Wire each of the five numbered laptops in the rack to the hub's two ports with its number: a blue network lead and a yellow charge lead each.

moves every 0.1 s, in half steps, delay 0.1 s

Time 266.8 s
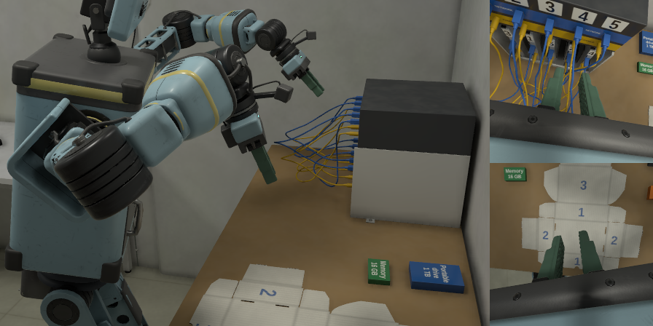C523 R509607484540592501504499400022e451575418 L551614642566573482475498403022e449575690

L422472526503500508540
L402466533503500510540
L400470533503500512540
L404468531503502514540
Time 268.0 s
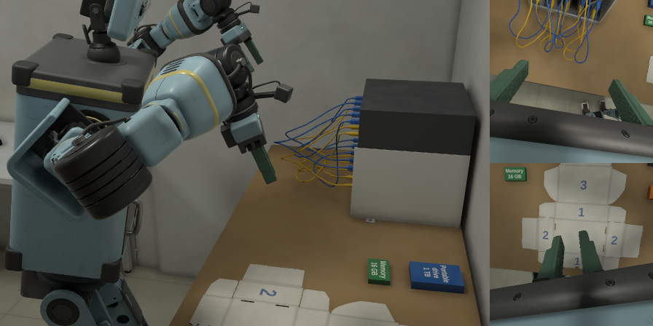C523 R509607484540592501504499400022e451575418 L505598658553584487476500403110e420590700

hold
hold
hold
hold
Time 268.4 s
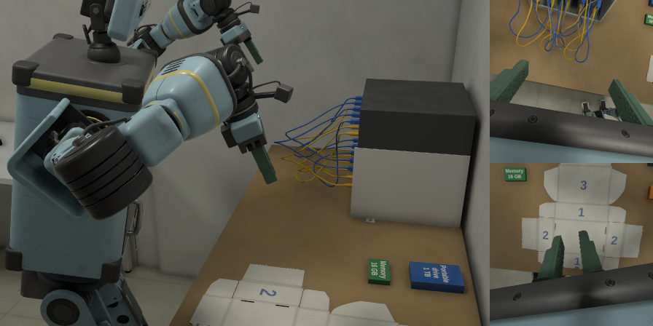C523 R509607484540592501504499400022e451575418 L505598658552584487476500403110e420590700

hold
hold
hold
hold
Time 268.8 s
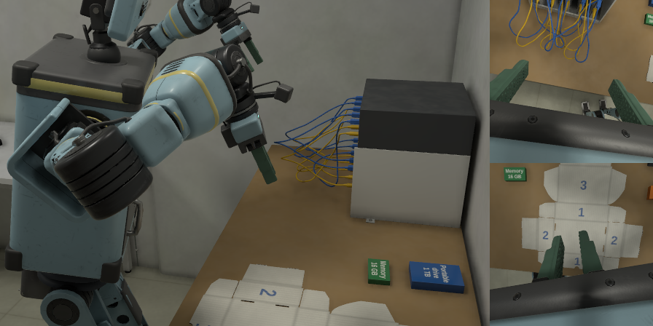C523 R509607484540592501504499400022e451575418 L505598658552584487476500403110e420590700

done
